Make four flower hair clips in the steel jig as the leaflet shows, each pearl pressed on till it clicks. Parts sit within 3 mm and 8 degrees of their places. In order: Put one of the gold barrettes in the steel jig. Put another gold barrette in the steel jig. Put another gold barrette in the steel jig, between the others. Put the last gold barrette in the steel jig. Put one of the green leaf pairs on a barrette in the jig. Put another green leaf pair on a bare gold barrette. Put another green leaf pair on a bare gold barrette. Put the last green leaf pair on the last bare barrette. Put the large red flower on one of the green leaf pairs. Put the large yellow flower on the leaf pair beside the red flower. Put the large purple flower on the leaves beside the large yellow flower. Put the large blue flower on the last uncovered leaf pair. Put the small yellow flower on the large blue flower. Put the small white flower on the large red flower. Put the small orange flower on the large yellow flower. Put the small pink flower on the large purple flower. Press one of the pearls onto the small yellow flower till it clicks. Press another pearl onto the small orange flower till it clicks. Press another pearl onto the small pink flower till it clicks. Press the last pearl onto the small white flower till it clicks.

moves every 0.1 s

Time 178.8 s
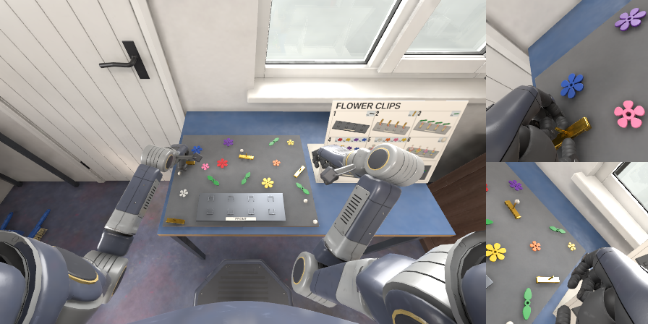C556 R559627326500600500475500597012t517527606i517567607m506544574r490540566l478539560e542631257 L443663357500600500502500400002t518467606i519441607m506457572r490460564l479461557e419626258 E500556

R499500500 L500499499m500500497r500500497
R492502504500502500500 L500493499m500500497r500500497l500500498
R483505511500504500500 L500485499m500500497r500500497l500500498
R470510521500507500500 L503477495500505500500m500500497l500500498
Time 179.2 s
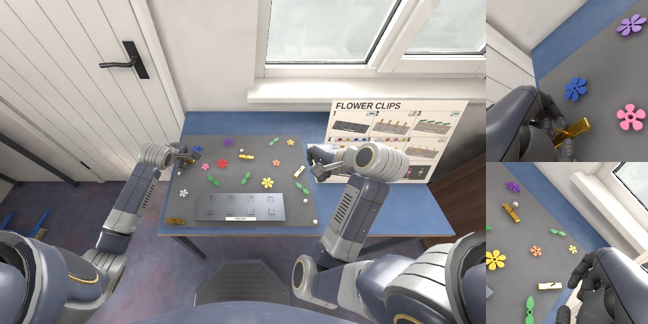C556 R555628329500600500478500598012t517527606i517567607m506544574r490540566l478539560e542631255 L443660357500600500502500400002t518466606i518442607m506457568r490460561l479460555e418626259 E500556

R458514529500510500500 L507472489500511500500m500500497r500499497l500499498
R451516533501511500500 L513475481500519500500
R449516535501511500500 L517482474500527500500m500500497r500499498l500499498e489496490
R449516535501511500500 L520490470500531500500e488496488
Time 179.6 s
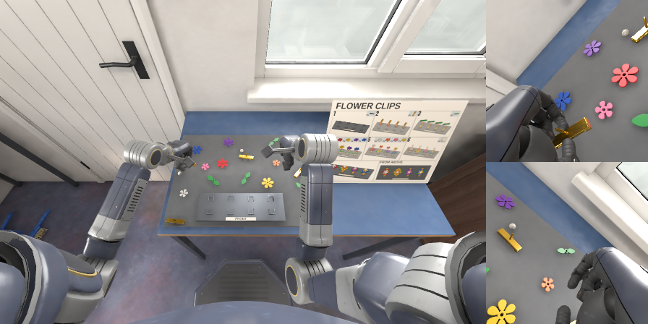C556 R532636345500600499496501600012t517527606i517567607m506544574r490540566l478539560e538631256 L449649348499600501468501405002t518466606i518442607m506457564r490459558l478459552e414624256 E500556

R449516535501512500500 L521497469499532500500m500499498r500499498l500499498
R449517535501512500500 L521500469499532500500
R451519533501511500500 L521500469499533500500
R461523527501509500500 L521500469499533500500m500499499r499498499
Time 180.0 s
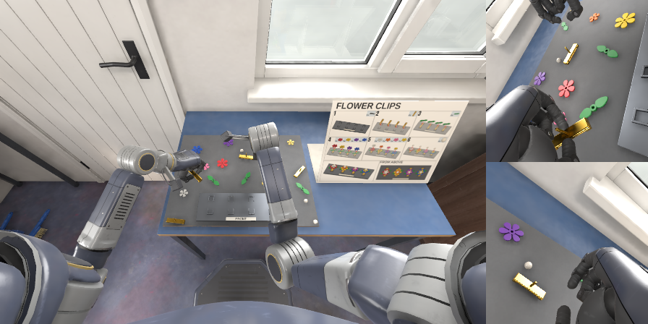C556 R513643359500600499511501599012t517527606i517567607m506544574r490540566l478539560e527626265 L458648336499600501431500428003t518466606i518442607m506456563r490458556l478458551e411623252 E500556

R473525519501507500500 L521500469499532500500
R486521510e492495503 L521500469499532499500
R496515503 L522500469500532499500
R500508500 L521502470500531500500
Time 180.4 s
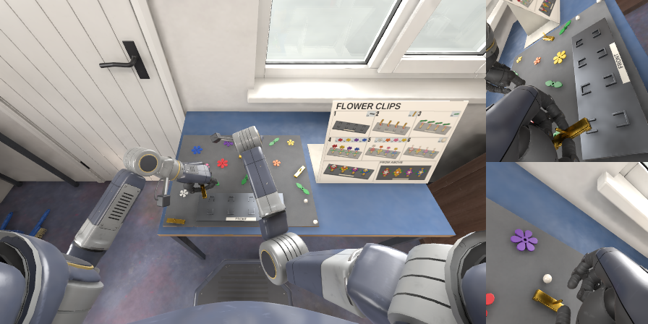C556 R505653364500600500517500599012t517527606i517567607m506544574r490540566l478539560e524624267 L468649321500600501403500475003t518466606i518442607m506455562r490457556l478458551e407620253 E500556

L518505473499528500500
L513513481499519500500e496496508
L507519490499510500500
R501499499 L503519495500505500500
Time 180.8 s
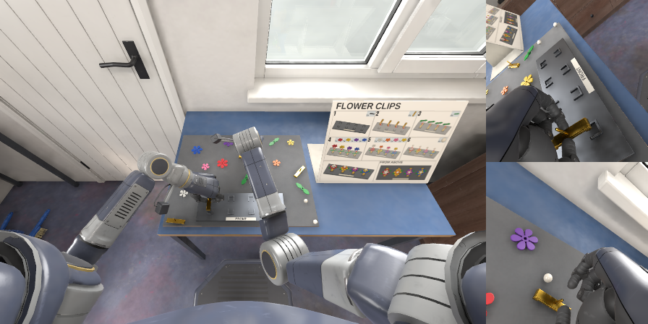C556 R505654365500600500517500599012t517527606i517567607m506544574r490540566l478539560e524624266 L472655314500600500400500500003t518466606i518442607m506455562r490457556l478458551e405619255 E500556

L502515498
L501508499
hold
hold
hold
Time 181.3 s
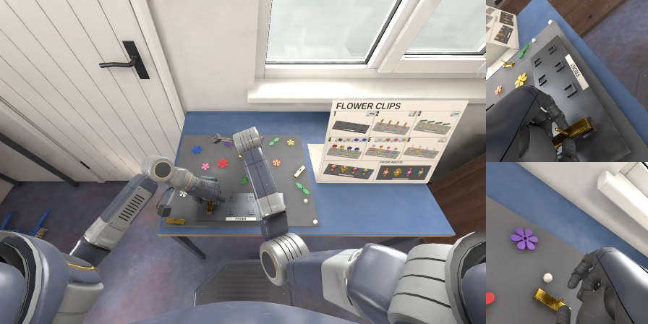C556 R505654365500600500517500599012t517527606i517567607m506544574r490540566l478539560e524624266 L473658314500600501400500501003t518466606i518442607m506455562r490457556l478458551e406620254 E500556

R501505499 L500501500500498498500
R502512499500499500500 L499503502500497497500
R502515499 L499504501500498498500
R501515499 L500503499
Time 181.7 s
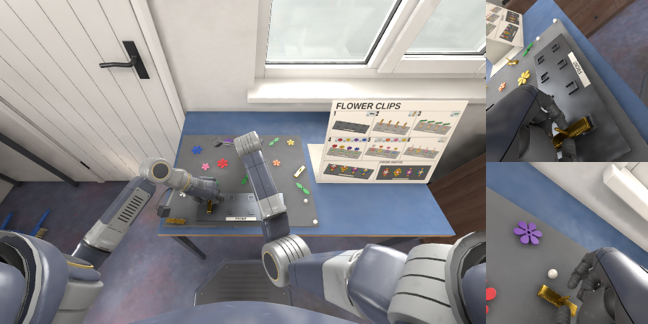C556 R505658365500600500516500599012t517527606i517567607m506544574r490540566l478539560e525624266 L472660315503600501400503498003t518466606i518442607m506455562r490457556l478458551e407621252 E500556

R500512499 L501502497
R500509499t500504500i500496500 L501501496
R501506499t500505500 L502501496
R501502499i500495500 L503501498
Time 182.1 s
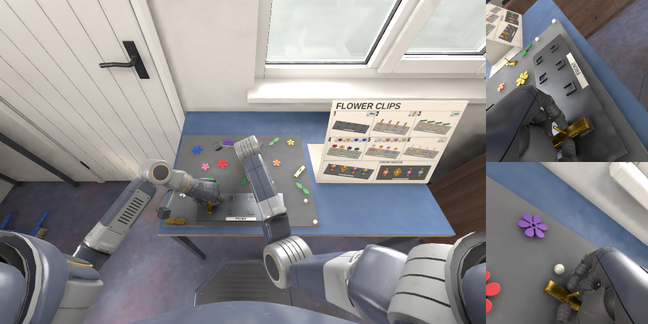C556 R505663365500600500516500599007t517531606i518564608m506544574r490540566l478539560e526625265 L472660314503600501400503498003t517466606i518442607m506455562r490457556l478458551e407621251 E500556

Ri500495500 L503501501
L502500502
Rt500501500i500495500 L500499502
Rt500502500i500495500 L498500500
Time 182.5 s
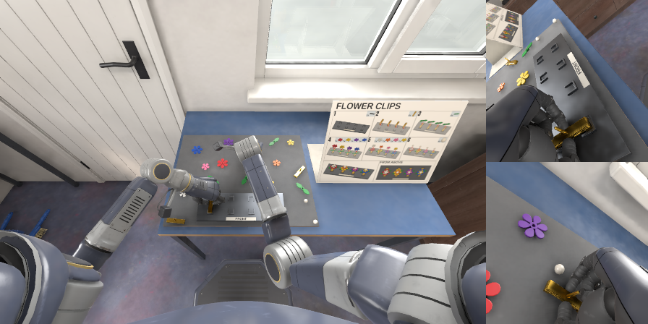C556 R505663365500600500516500599004t517532607i518559608m506544574r490540566l478539560e526625265 L473660315503600500400503498003t518466606i518442607m506455562r490457556l478458551e407621252 E500556

Rt500501500i500499500 L499501498500500500500
Rt501501499i501498499m500500499r500500499l500500499 L500501498
Rt501503497i501497497m500500497r500500497l501500497
L501501499
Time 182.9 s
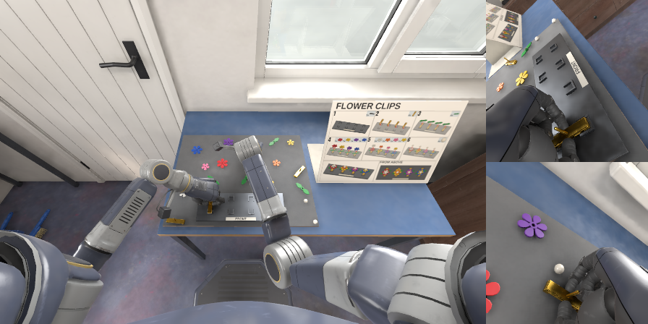C556 R505663364500600500516500599002t518533606i519559607m506544572r490540564l479539558e526625265 L472661314503600500400503498003t518466606i518442607m506455562r490457556l478458551e407621251 E500556

Rt500504498i500495498m500500497r500500497l501501497
Rm500500497r500500497l501500497
Rm500500497
Rm500500497r500500497l500500498
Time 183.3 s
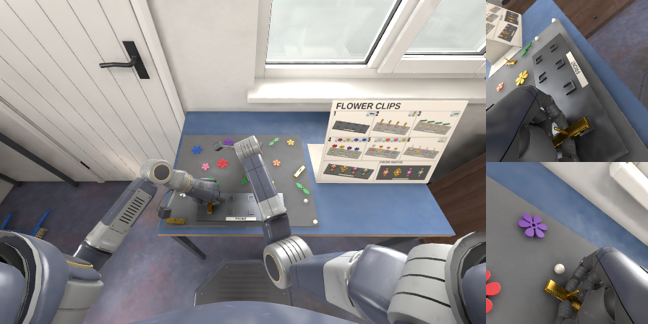C556 R505663365500600500516500599002t518534606i518558608m507544569r490540561l479539555e526625265 L472661314503600500400503498003t518466606i518442607m506455562r490457556l478458551e407621252 E500556

Lt500497499i500503499
R501493499i501495498m500500497r500501497l500500498 Lt500499500i500501500
R501485499500499500500 Lt500501500i500499500
R500476495500495500500m500500497r500501498l500501498 Lt500503500i500498500
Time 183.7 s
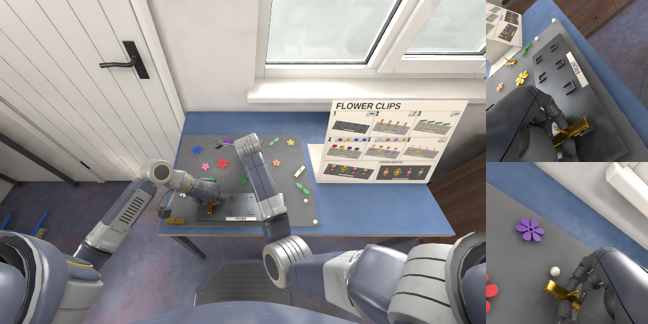C556 R505658364500600500515500599002t518534606i518558608m507544566r490541558l479539553e526625265 L473661314503600500400503498004t518467606i518441607m506455562r490457556l478458551e407621251 E500556

R501472489500490500500 L500500499t500504502i500497500
R502475480500482500500 L500494499t500505501i499495500
R502482473500475500500m500501498r499501499l500501499 L501487499t500507501i499493500m500501505r500502504l500501504
R502490470500471500500 L501480499t500504499i499495500m500502507l500501503
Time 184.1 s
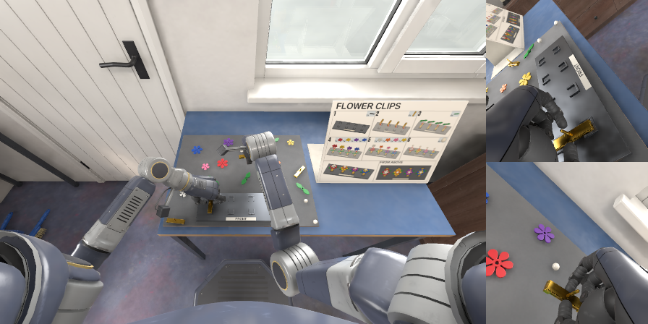C556 R505649355500600501484499599002t518534606i518558608m507544563r490541557l478541552e530627261 L472657314503600500400503498013t518473607i518435607m506456565r490458558l478459553e407621252 E500556

R502497469500470500500 L500476498500499500500t500501500m500501508r500502507l501502506
R503500469499470500500t500503499r500501499l500501499 L496479497500493500500m500500506r500500504l500500503
R503501469499470500500 L491485494500486500500m500500505r500500503l500500503
R502500469500469501500 L485492491500478500500r500500502l500500502
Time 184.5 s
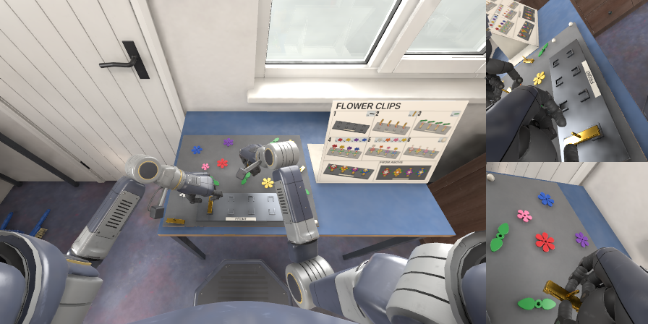C556 R506649343501600501446500584002t518534606i518558608m507545562r490542556l478542551e539631255 L470649313503600501401503487013t518473607i517433607m506456572r490459563l478460557e406620249 E500556

R502500468499469501500 L481497489500472501500r500500502e505502456
R502500468499470500500 L480498489500470501500r500500502e490489457
R502500469499470500500 L479499489500469501500r500500502l501500501e475474461
R502501469499470500500 L478500488499469501500e460458470
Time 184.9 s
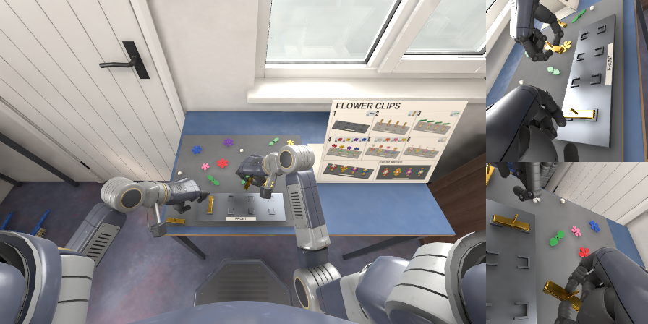C556 R506648328500600501411500546003t518534606i518558608m507545562r490542556l478542551e543632252 L460649309501600502420502439013t518473607i517433607m506457574r490459565l478460559e402616230 E500556

R502501469499470500500 L478501488499469501500r500501501e453447481
R502502471499471500500 L479500488499469500500l500501501e459446489
R503505474499474500500 L479499488500469500500e470452493
R503513481499482500500 L480500488500469500500e480462496
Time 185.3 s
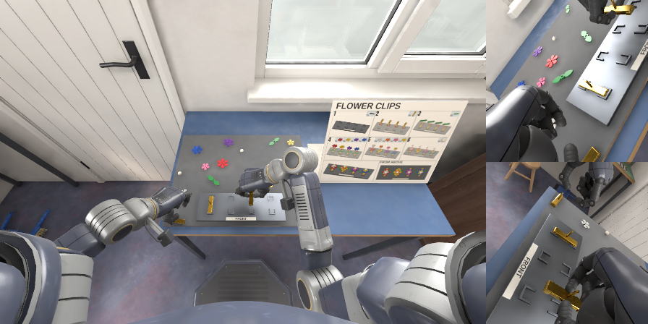C556 R507650316500600501400500507003t518534606i518558608m507545562r490542556l478542551e545632251 L450649303500600501457500410013t518473607i517433607m506457574r490460566l478461560e385593224 E500556

R502520489499490501500 L481502489500470500500e487473499
R501519495 L484506492500475500500e493486500
R501515499 L488509494500482500500e498495502
R500508500 L494510496500490500500e498498504
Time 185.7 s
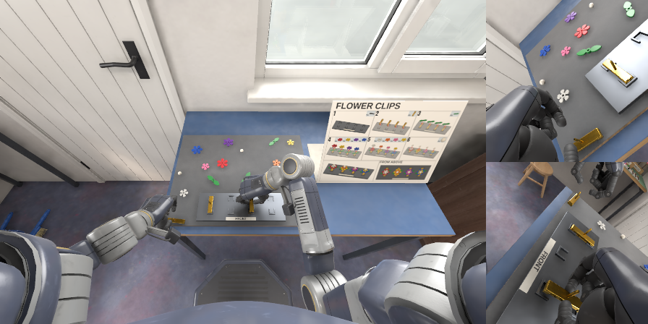C556 R507658314500600500400500501003t518534606i518558608m507545562r490542556l478542551e547632248 L443652300500600501489501401013t518473607i517433607m506457574r490460566l478461560e381585223 E500556

L498508498e499499506
R501500499 L500504499
hold
hold
hold
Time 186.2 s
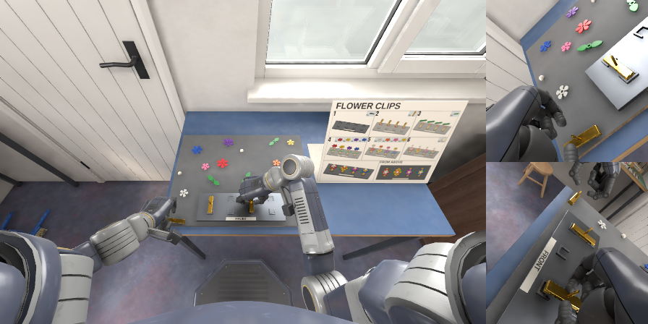C556 R507658314500600500400500501003t518534606i518558608m507545562r490542556l478542551e547633248 L443654300500600501490501401013t518473607i517433607m506457574r490460566l478461560e381585224 E500556

R501502500500501502500 L501505500e497499508
R502504501499502505500 L501512500e496499513
R502504500499502504500 L500515500499500500500e500504506
R501502499 L500513500e509514490
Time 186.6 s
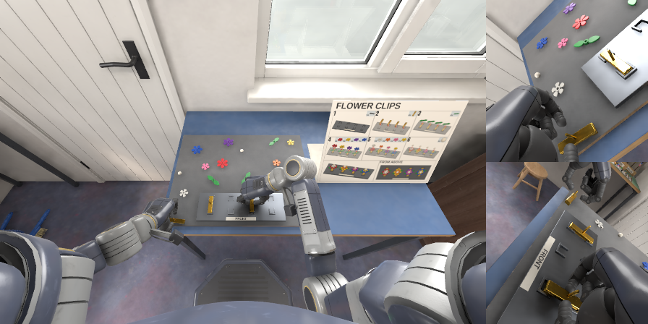C556 R507659315495600499400495503002t518534606i518558608m507545562r490542556l478542551e548633247 L443658300500600500490500401013t518473607i517433607m506457574r490460566l478461560e380585227 E500556

R501501497 L501508499e510513487
R501501495 L501503499e505506495
hold
hold
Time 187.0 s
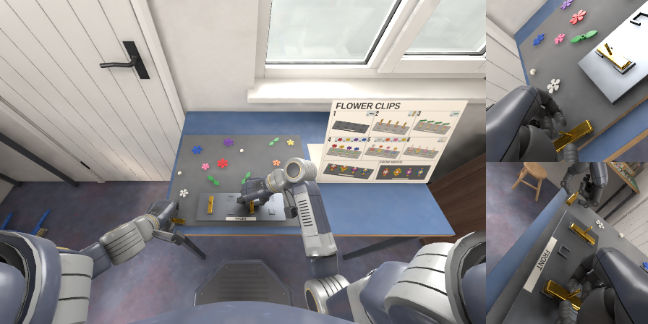C556 R507660314495600499400495504002t517534606i518558608m507545562r490542556l478542551e549633246 L443661301500600500490500401013t518473607i517433607m506457574r490460566l478461560e382589224 E500556

hold
hold
R501498498
R501496498
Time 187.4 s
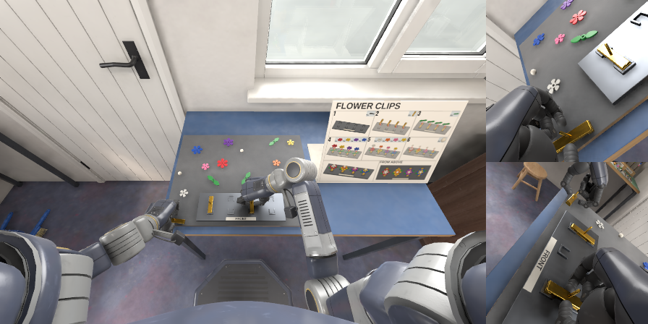C556 R507659314495600499400495504002t517534606i518558608m507545562r490542556l478542551e549633246 L443661301500600500490500401013t518473607i517433607m506457574r490460566l478461560e382589224 E500556

R500494499
R500494499
R501496499
hold
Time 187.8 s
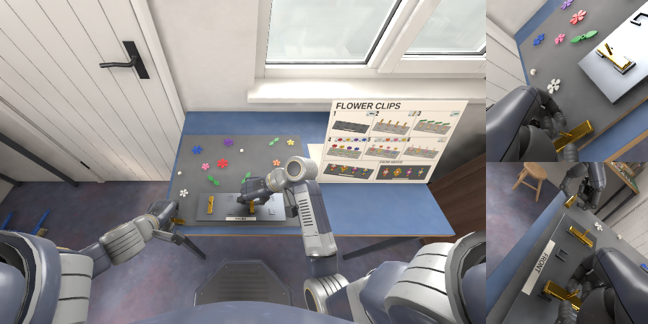C556 R507657313495600499400495503003t517534606i518558608m507545562r490542556l478542551e548633246 L443660300500600500490500401013t518473607i517433607m506457574r490460566l478461560e382589224 E500556

hold
hold
R500495500 Lt500495500i501505501
R500490499
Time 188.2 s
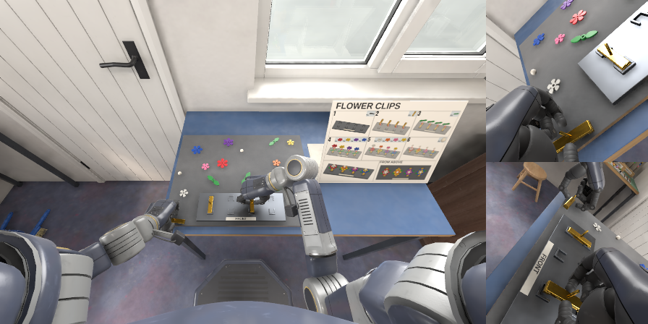C556 R507656314495600499400495503003t517534606i518558608m507545562r490542556l478542551e548633247 L443660301500600500490500401010t518471607i518435608m506457574r490460566l478461560e382589224 E500556

R500485499500499499500
R500483500500499498500 L501498499i500506500
R500487501501499498500 L501492499t500499500i500506500e494492507
R500494501501499497500 L500485499t500498500i501506500e488483515
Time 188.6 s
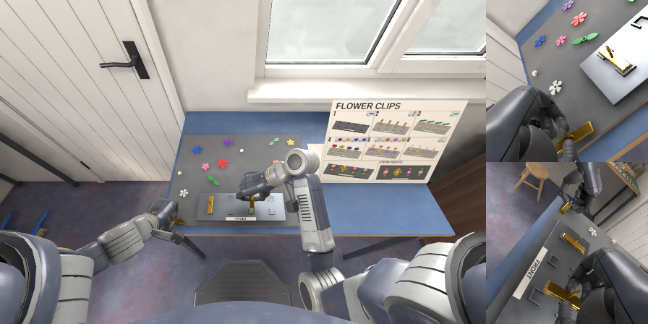C556 R507650314498600500400498502003t517534606i518558608m507545562r490542556l478542551e546632250 L443658300500600500490500401003t518467607i518442609m506457574r490460566l478461560e381587225 E500556

R500506500 L500477500t500497499i501506499e485475521
R500517499500499499500 L501472500t500496499i501506499e484469525
R500519499 L502475499t500497500e487471523
R501515499 L501482499t500497500e494481515
